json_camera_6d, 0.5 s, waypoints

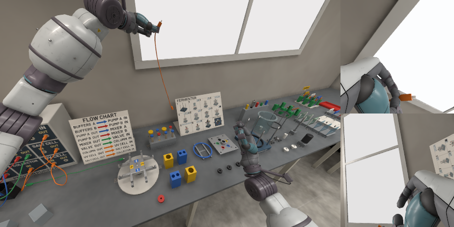R 284 53 521, -57 -78 -26, 31 -50 81, 6, tips 24 39 133, 26 78 135, 8 54 93. L -57 -377 576, 86 3 51, 45 41 -79, 0, tips 24 -48 133, 28 -64 136, 9 -54 88. Base. Camera 1537, 0 -82 -58
{"right": {"position": [0.284, 0.053, 0.521], "rotation": [0.760, -0.378, -0.530, 0.314, -0.501, 0.807], "gripper": 0.006, "thumb": [0.024, 0.039, 0.133], "index": [0.026, 0.078, 0.135], "middle": [0.008, 0.054, 0.093]}, "left": {"position": [-0.057, -0.377, 0.576], "rotation": [0.231, -0.912, -0.339, 0.452, 0.409, -0.793], "gripper": 0.000, "thumb": [0.024, -0.048, 0.133], "index": [0.028, -0.064, 0.136], "middle": [0.009, -0.054, 0.088]}, "base": [0.000, 0.000, 0.000]}

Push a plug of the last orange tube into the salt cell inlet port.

{"right": {"position": [0.284, 0.053, 0.521], "rotation": [0.760, -0.377, -0.529, 0.314, -0.500, 0.807], "gripper": 0.006, "thumb": [0.024, 0.039, 0.133], "index": [0.027, 0.078, 0.135], "middle": [0.008, 0.054, 0.093]}, "left": {"position": [-0.037, -0.300, 0.489], "rotation": [-0.038, -0.935, -0.354, 0.457, 0.298, -0.838], "gripper": 0.001, "thumb": [0.025, -0.052, 0.131], "index": [0.029, -0.059, 0.133], "middle": [0.009, -0.054, 0.088]}, "base": [0.000, 0.000, 0.000]}
